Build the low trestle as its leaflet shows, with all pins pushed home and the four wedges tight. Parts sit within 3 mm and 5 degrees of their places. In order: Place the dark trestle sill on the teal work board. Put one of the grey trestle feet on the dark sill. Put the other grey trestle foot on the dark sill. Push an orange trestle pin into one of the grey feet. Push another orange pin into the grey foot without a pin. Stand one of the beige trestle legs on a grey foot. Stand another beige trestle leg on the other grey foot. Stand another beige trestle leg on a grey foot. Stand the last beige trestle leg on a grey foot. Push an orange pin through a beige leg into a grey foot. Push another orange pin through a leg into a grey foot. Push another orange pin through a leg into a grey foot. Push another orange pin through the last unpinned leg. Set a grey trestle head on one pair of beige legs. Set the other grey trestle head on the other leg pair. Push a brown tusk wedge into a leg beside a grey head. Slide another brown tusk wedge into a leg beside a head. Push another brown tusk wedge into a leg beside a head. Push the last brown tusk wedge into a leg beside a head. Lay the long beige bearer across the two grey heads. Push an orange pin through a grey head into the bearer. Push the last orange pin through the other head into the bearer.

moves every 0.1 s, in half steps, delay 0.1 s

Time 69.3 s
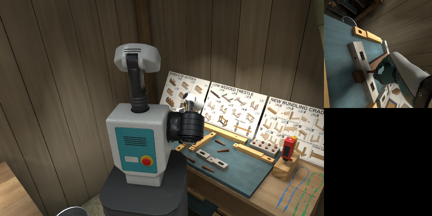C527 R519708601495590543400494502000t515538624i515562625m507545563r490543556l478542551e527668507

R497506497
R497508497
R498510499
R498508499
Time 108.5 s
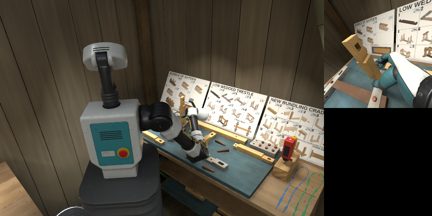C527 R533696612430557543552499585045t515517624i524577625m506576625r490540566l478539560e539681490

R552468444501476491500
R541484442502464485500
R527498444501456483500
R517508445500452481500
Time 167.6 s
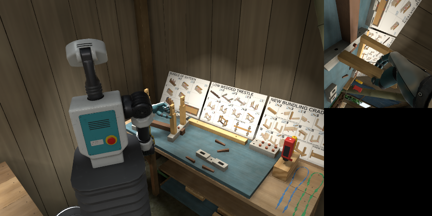C527 R507685589583525450551504586036t515520624i524571626m506571625r490543556l478542551e469694520

Rt500498500i500503500m500504500r500499504l500498504
Rt500501500r500499506
Ri500499500m500499500r500499505l501498503
Rl501499503
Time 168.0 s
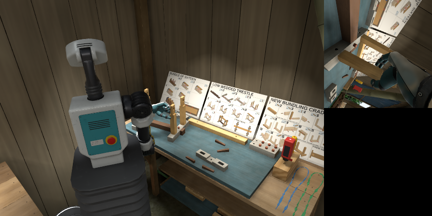C527 R507685589583525450551504586045t515517624i524577626m506577625r490541563l478539555e469694520

hold
Rr500500501l500500501
Rl500500501
R494496502
R487494506l500501501
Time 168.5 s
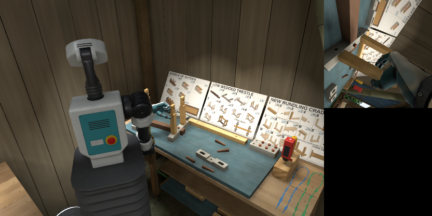C527 R507685589583525450551504586045t515517624i524576626m506576625r490540566l479538558e468694520

R473490515
R457486524
R446482529
R445480532
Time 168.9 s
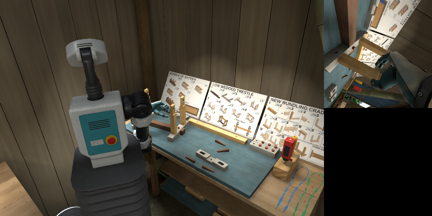C527 R500683594583525449551504586045t515517624i524576626m506576625r490540566l478539559e462691525

R459484523
R478490511
R494496500
hold
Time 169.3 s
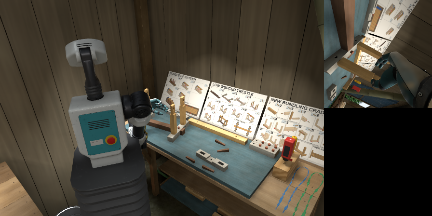C527 R495682597583525449551504586045t515517624i524576626m506576625r490540566l478539559e458689528

hold
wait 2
Rt500499500i500502500m500499500
Rt500493501i498510501m499489495
Rt500482501i495519501m499472476
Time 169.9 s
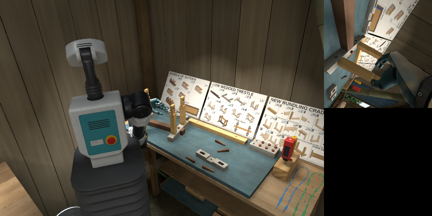C527 R495682597583525450551504586047t515515625i523580626m506573624r490540566l478539559e458689528

Rt500476499i494521499m499472461
Rt500479498i494518497m500483460
Ri498510497
Ri498505499m501499490
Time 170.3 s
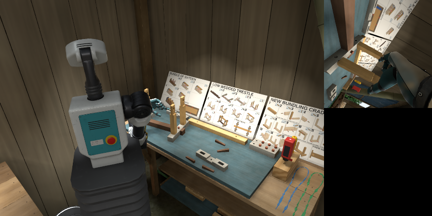C527 R495682597583525450551504586070t515490623i516604624m506544578r490540566l478539559e458689528

Rm501500496
hold
hold
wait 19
R512458490501494502500t500515501i499491501
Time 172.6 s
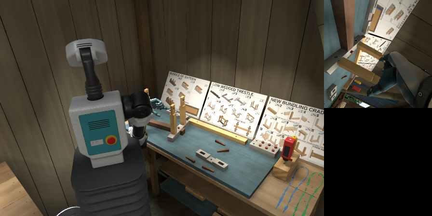C527 R495682597583525450551504586071t515488623i515604624m506544574r490540566l478539559e458689528

R528418481499488504500t500518501i499488501
R546382473499482509500t500515501i500489500
R558376472497480511500t500514501i500494499
R564402483498480513500t500514500i500491499
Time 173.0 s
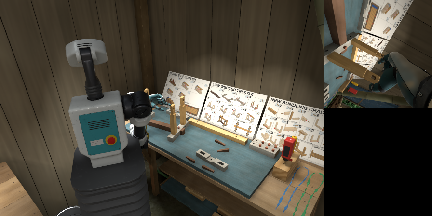C527 R502666594586528457543507590046t515506624i515590626m506544574r490540566l478539559e463689530

R559446495497482511500t500512500i500489500
R536478502498488507500t500509500i500489500
Rt500508500i500488500
R498496499t500507500i500488500
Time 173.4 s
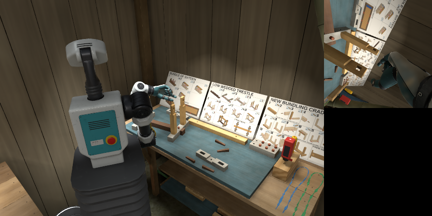C527 R512657593588533465533511594026t515520625i515578625m506544574r490540566l478539559e471688533

Rt501506499i501491499m500499499r500500499
Rt500502500i500496500m500499500r500499500
Rt501509498i501490498m500500499r500500499
Rt502520494i503479494m500500497r500500497l501500498
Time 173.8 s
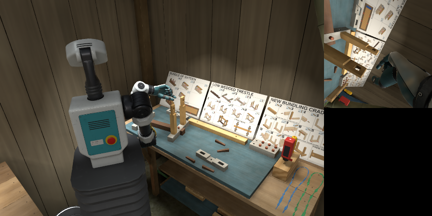C527 R511657593588533465533511594013t515527624i515568625m507543574r490540566l478539559e471688533

R501498496t500498500i500502500m500500501r500500501l500500501
Rl500500501
Ri498512503r500500502
hold
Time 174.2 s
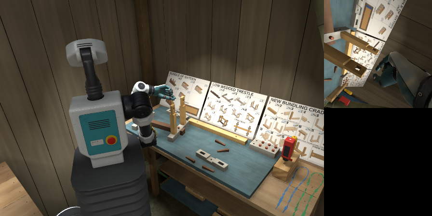C527 R512657593588533465533511594010t515529624i516566625m507543574r490540566l478539560e471688533

hold
hold
B499499496
B497497485
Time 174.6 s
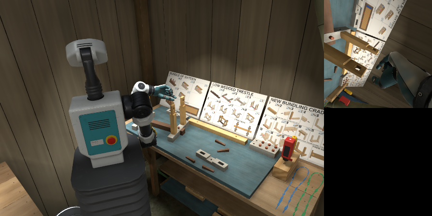C527 R512657593588533465534511594014t515526624i515567625m507543575r490540566l478539560e472688532

B493494470
B489491455
B486488443
B484487434
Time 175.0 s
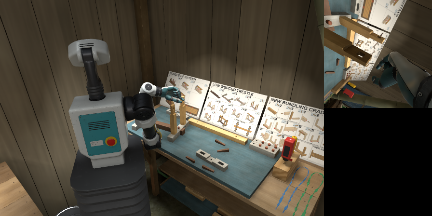C527 R530657578582533454545511589014t515526624i515567625m507543575r490540566l478539560e483688523

B484487431
B484487431
R492496502 B485487436
B487489444
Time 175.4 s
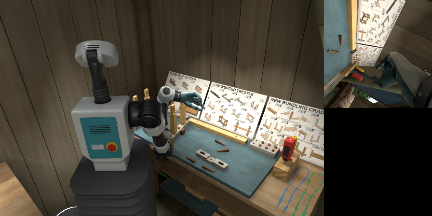C527 R555657549571533438562511578014t515526624i515567625m507543575r490540566l478539560e497688506

B490491456
B493494471
B497497487
hold
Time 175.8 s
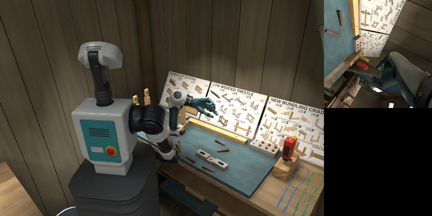C527 R565657534565534432569510571014t515526624i515567625m507543575r490540566l478539560e502688497

R497498505500500500500
R499498502
hold
hold
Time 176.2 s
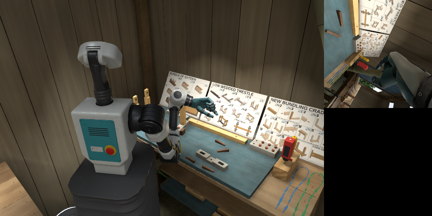C527 R564657536565534432569511572014t515526624i515567625m507543575r490540566l478539560e503688497

hold
hold
hold
R520496498503494503500
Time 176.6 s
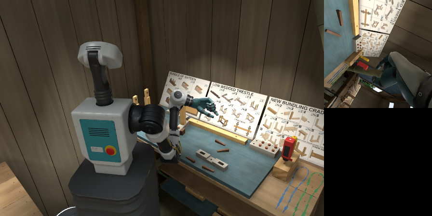C527 R565657535565534432569511572014t515526624i515567625m507543575r490540566l478539560e503688497

R544496495505488509500
R575494492509484514500
R593494495511484515500
R604492499515484516500
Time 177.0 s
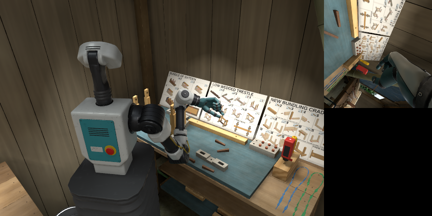C527 R578657535568542440561512578014t515526624i515567625m507543575r490540566l478539560e520685491

R608494505515484516500
R614494509517486516500
R619502512519488513500
R615530515519490513500
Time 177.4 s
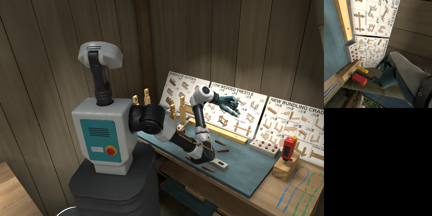C527 R601657537568554451553509584014t515526624i515567625m507543575r490540566l478539560e546671477

R607564515518492511500
R593596518515494508500
R581612517512496507500
R572622516512496505500
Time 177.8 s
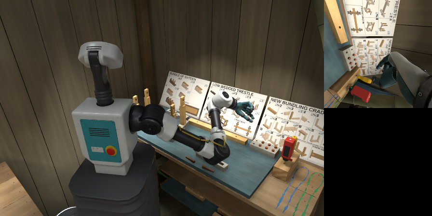C527 R620674540566563459549505587014t515526624i515567625m507543575r490540566l478539560e553665468

R567624515511496503500
R560618513509496503500
R548606513509496501500
R530588508
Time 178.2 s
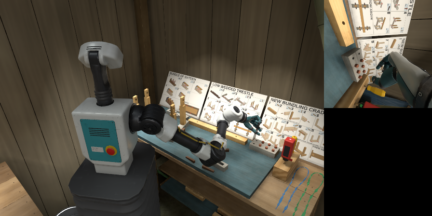C527 R633697543564568464548501588014t515526624i515567625m507543575r490540566l478539560e549670472

R510568505
R499538502502498499500
hold
hold
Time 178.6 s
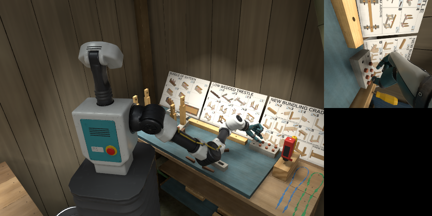C527 R635707544564568465547500588014t515526624i515567625m507543575r490540566l478539560e546673475

hold
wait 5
R498494499
hold
hold
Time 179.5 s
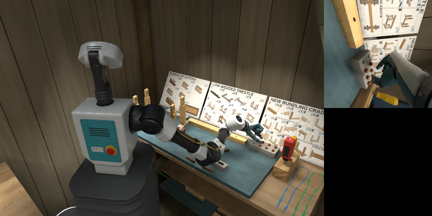C527 R635707544564568466547500588014t515526624i515567625m507543575r490540566l478539560e546673474

hold
R498518499
R499538498498500501500
R498544499
R498532501
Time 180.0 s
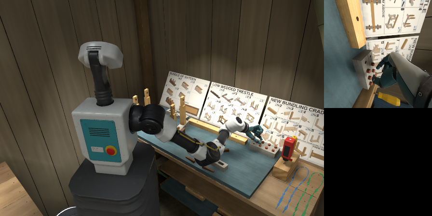C527 R635712544564568465547501588014t515526624i515567625m507543575r490540566l478539560e544674477

R496518499
hold
hold
hold
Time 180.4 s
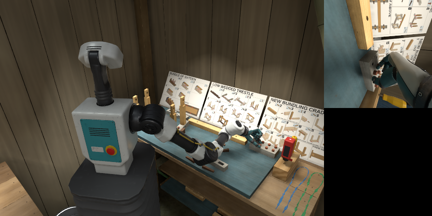C527 R635715544564568465547501588014t515526624i515567625m507543575r490540566l478539560e543675477

hold
R499496498
hold
R499494498
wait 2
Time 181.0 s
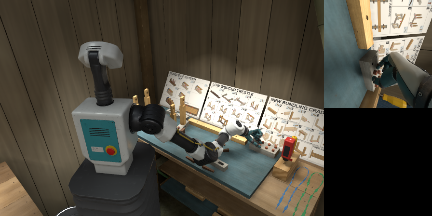C527 R635715544564568465547501588014t515526624i515567625m507543575r490540566l478539560e543674477

hold
Rt500504500i500496500
hold
Rt500504500i500496500
Rt499503500i500496500
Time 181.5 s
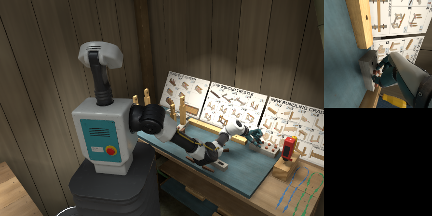C527 R635715544564568465547501588008t516530624i515563625m507543575r490540566l478539560e543674477

Rt499503500i500496500
Rt500503500i501495500
Rt500503500i500495500
Rt501500500i500499500
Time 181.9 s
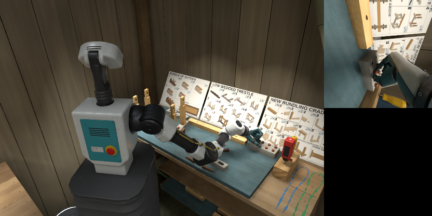C527 R635715544564568465547501588004t515532624i516559626m507543575r490540566l478539560e543674477

Rt501506498i501493497m500500498r500500499l500500499
Rt501513496i502487495m500500497r500500497l501500497
Rt502517494i503485494m500500497
Rm500500497r500500497l501501497
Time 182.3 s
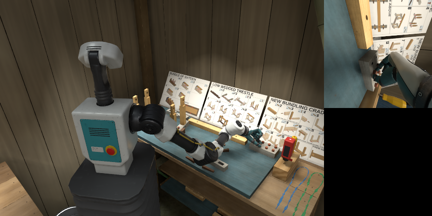C527 R635715544564568465547501588002t515534624i516558625m507543572r490540564l479539557e543674477

Rm500500497r500500497
Rt501515495i502485494m500500497r500500497l500500498
Rm500500497r500500497l500500498
hold
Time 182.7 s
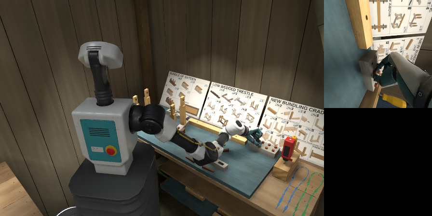C527 R635715544564568465547501588002t515534624i516558625m507544568r490540560l479540554e543674477

Rm500500497r500501497l500501498
hold
Rm500500497l500501498
Rr499501499
hold
Rm500501499r500501499l500501499
hold
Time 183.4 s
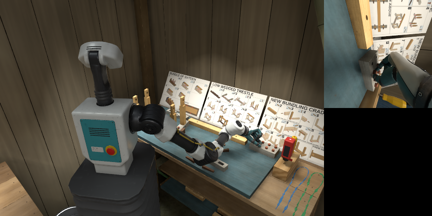C527 R635715544564568465547501588002t515534624i516558625m507545563r490542556l478542551e543674477

hold
R496490499r499502499
R496482499
R498472499
R498462499
R498448499
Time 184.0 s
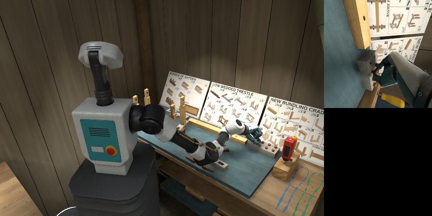C527 R635712544564568465547501588002t515534624i516558625m507545563r489543556l478542551e545674476

R490436501501500502500
R455442512509502514500
R411460525518502530500
R381484534526502542500
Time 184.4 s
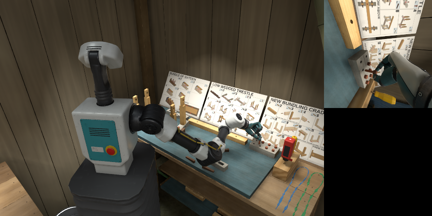C527 R630702545560573467548500588002t515534624i516558625m507545563r489543556l478542551e548672472

R369504538529502548500
R366514539530502551500
R366518539529502554500
R367518538530502556500
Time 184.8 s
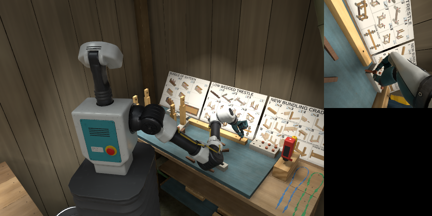C527 R604704553534593483549498587002t515534624i516558625m507545563r489543556l478542551e547673466

R366520539532502555500
R366520539532504557500
R366520539532504557500
R366522541532502555500
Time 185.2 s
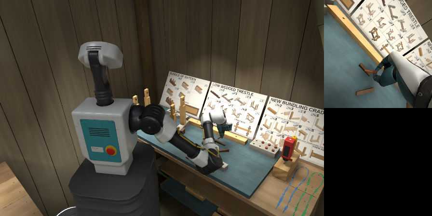C527 R577708561498600503551499586002t515534624i516558625m507545563r489543556l478542551e544676462

R366524541533502553500
R364524541533502553500
R367524538530502551500t503516495
R369526538528502550500
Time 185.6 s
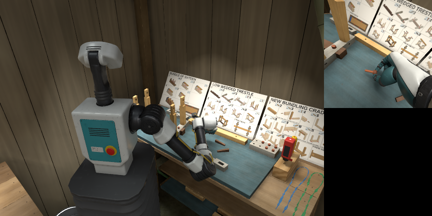C527 R550713570464590523552499585002t515534624i516558625m507545563r489543556l478542551e533684460

R379530537526502544500
R411530529518502530500
R445530519509502516500
R474522510
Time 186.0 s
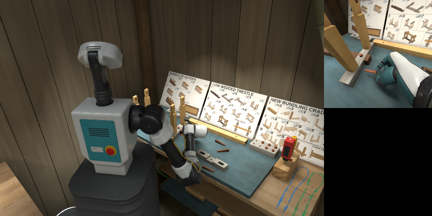C527 R528718577443574536553500585002t515534624i516558625m507545563r489543556l478542551e519692461

R487516506
hold
hold
hold
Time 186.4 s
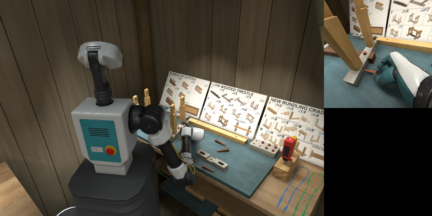C527 R526721578442573536553500585002t515534624i516558625m507545563r489543556l478542551e517693462

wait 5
R498498501
R501500502
hold
hold
hold
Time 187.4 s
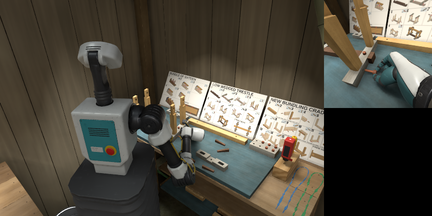C527 R526722578442573536553500585002t515534624i516558625m507545563r489543556l478542551e517693463

hold
R494498502
R490498503500498500500
R489500505
R489500505499496498500
R491498505
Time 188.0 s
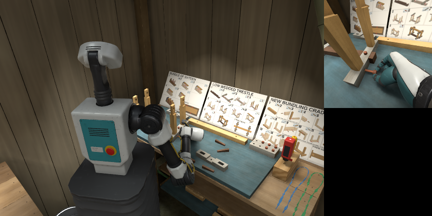C527 R525722579442573535552500585002t515534624i516558625m507545563r489543556l478542551e516693464

R492496502
hold
R494498502
R494498502
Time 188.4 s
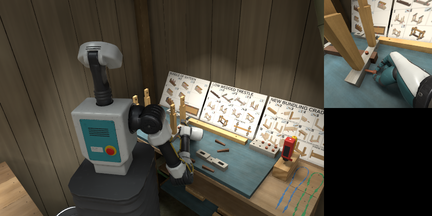C527 R524722579442574535552500586002t515534624i516558625m507545563r489543556l478542551e515693464

R495498504
R493496504
R489496505
R487496506
